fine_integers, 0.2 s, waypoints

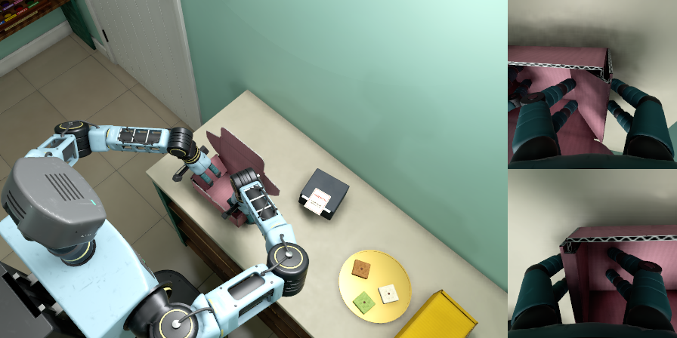R 459 -51 18, 0 0 -100, 2 100 0, 40, tips 18 -28 131, 19 28 131, -19 28 131, -19 -28 131. L 463 124 46, 20 -18 -96, 4 98 -17, 44, tips 19 30 131, 19 -30 131, -19 -30 131, -19 30 131. Base. Camera 104 -404 1270, 34 31 -89, 68 -74 1
45865,-5081,1775,311,31395,-23,4006,1831,-2777,13103,1857,2849,13127,-1857,2843,13136,-1857,-2782,13095,46312,12367,4635,250,29213,-2608,4449,1854,3038,13106,1857,-3031,13079,-1857,-3009,13080,-1857,2971,13119,0,0,0

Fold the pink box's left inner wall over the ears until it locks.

45858,-5021,934,322,31423,-324,4799,1829,-2764,13048,1857,3567,13235,-1857,3359,13243,-1857,-2837,13058,46801,12293,4055,-7,28657,-293,4326,1854,3052,13108,1857,-2832,13179,-1857,-3037,13085,-1857,2976,13113,3,16,5
